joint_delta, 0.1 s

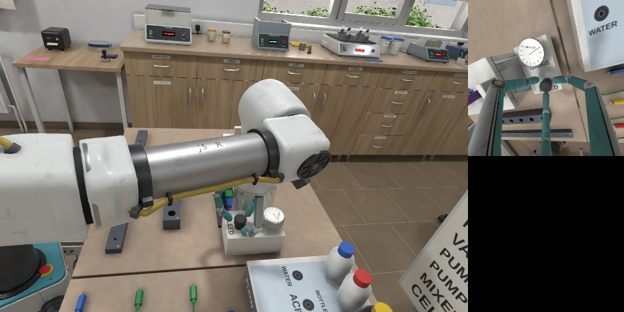R joints 94 84 -90 76 -78 84 -22, 507 -551 84, 10 20 -97, -97 -21 -14, 35, tips 0 -24 199, 21 12 200, -21 12 200. Torso joints 286. Base. Camera 213 -851 526, 54 64 -55, 80 -59 10

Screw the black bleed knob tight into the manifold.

R488499514503493502146499t500500500i500500500m500500500 B500500500
